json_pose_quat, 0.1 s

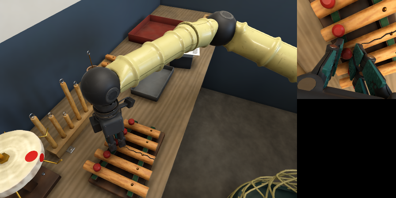R 833 11 82, 0 1 -100, -63 78 1, 23. Base. Camera 667 279 592, 14 -66 -73, -98 -21 0
{"arm": {"position": [0.833, 0.011, 0.082], "rotation": [0.000, -0.333, 0.943, 0.004], "gripper": 0.023}, "base": [0.000, 0.000, 0.000]}

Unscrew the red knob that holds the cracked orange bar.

{"arm": {"position": [0.833, 0.012, 0.083], "rotation": [0.000, -0.208, 0.978, 0.004]}}
